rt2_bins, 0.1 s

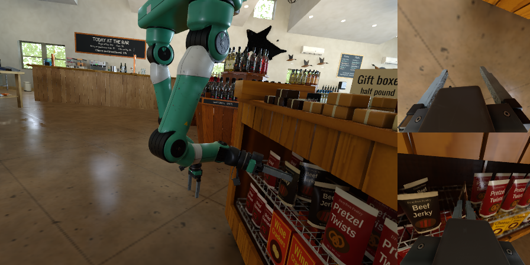R 277 -335 619, 71 -68 -21, -69 -72 0, 8. L 228 199 302, 0 0 -100, 0 -100 0, 80. Base. Camera -336 -758 896, 50 84 -22, 87 -49 9

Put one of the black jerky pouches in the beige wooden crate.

0 137 118 122 128 128 127 128 128 128 128 128 128 128 0 128 128 128
